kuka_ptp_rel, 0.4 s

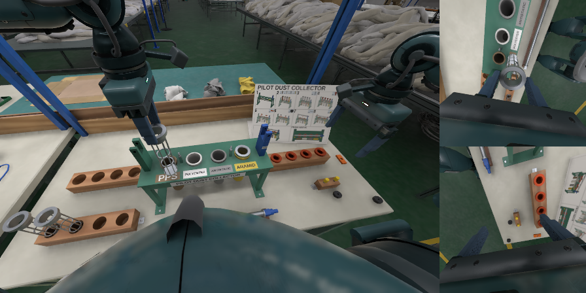R joints 89 89 -75 118 -83 102 -60, 338 -408 329, -1 0 -100, 100 0 -1, 110. L joints 122 32 -99 111 -62 89 -14, 373 92 400, 0 1 -100, -100 0 0, 54. Torso joints 432. Base. Head -10 48. Camera 107 -13 617, 66 -11 -75, -17 -99 0

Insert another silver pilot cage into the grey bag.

R: PTP_REL {A1 0.11, A2 -0.06, A3 0.10, A4 -0.06, A5 0.10, A6 0.20, A7 0.03}
L: PTP_REL {A1 -2.11, A2 -17.51, A3 0.69, A4 -17.46, A5 0.71, A6 -0.29, A7 0.00}
L: GRIP(48.1)
SET_torso({t1 -1.1})
